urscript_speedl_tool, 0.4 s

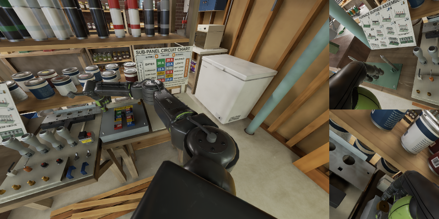R -382 452 542, -1 100 -2, -30 2 95, 7, tips 13 32 124, 15 63 125, 7 44 63, -10 41 57, -22 41 52. L -547 215 59, 0 100 0, 88 0 -48, 96, tips 15 12 123, 21 -106 124, 4 -106 125, -13 -107 122, -28 -104 102. Base. Head -61 40. Camera 1360, 0 64 77, 100 0 0

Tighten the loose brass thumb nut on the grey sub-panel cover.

speedl(in_tool([0.002, 0.002, -0.001, -0.01, 0.01, 0.10]), a=5) # right
rq_move(255) # right
set_thumb([0.000, 0.000, 0.000]) # right
set_index([0.000, 0.000, 0.000]) # right
set_middle([0.000, 0.003, -0.001]) # right
set_ring([-0.002, 0.002, -0.003]) # right
set_little([0.000, 0.000, 0.000]) # right
speedl(in_tool([0.000, 0.001, -0.001, 0.00, 0.00, 0.00]), a=5) # left
rq_move(0) # left
set_thumb([0.000, 0.000, 0.000]) # left
set_index([0.000, 0.000, 0.000]) # left
set_middle([0.000, 0.000, 0.000]) # left
set_ring([0.000, 0.000, 0.000]) # left
set_little([0.000, 0.000, 0.000]) # left
set_base([0.000, 0.000, 0.000])
set_head([0.00, 0.00])
